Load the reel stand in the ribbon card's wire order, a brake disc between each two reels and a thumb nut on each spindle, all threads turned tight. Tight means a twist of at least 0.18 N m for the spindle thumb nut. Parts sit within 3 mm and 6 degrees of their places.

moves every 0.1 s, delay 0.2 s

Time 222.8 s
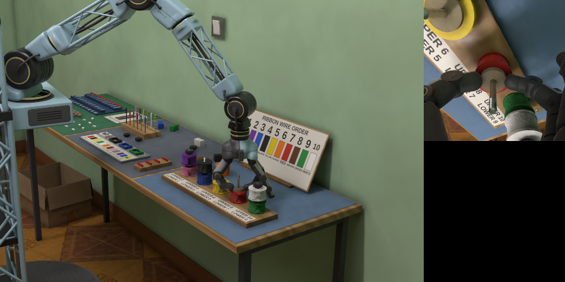C518 R520693720500600500600500503029t500472658i530595677m500524660r470600675e446539750

R500498501500499500500t500499500m500501500
R497485504499491500500t500496500m500503500
R494469509499480500500t500494501i500510495m500507500r500508495
R488452518500466500500t500496500i500517491m500505500r500514491
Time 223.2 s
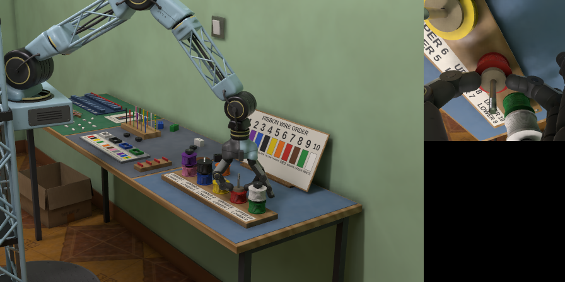C518 R520692720500600500600500504031t500470658i530595677m500525660r470600675e446539750

R483446525500457501500t500499500i500519489r500519487
R483455525500459501500i500516489m500501500r500515489
R486471522500468501500i500512490r500512491
R492487512500482501500i500510492r500507494
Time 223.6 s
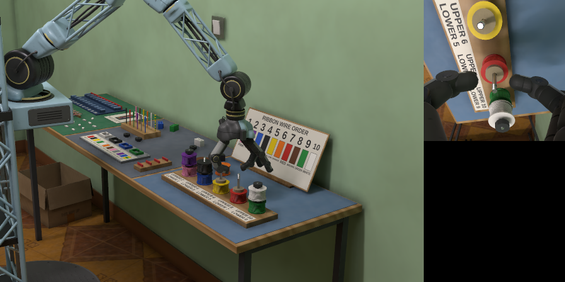C518 R517678725501600500592499539041t500466658i530606671m500530660r470609669e435525750

R497496505500493501500i500507494
Rr500502498
hold
hold
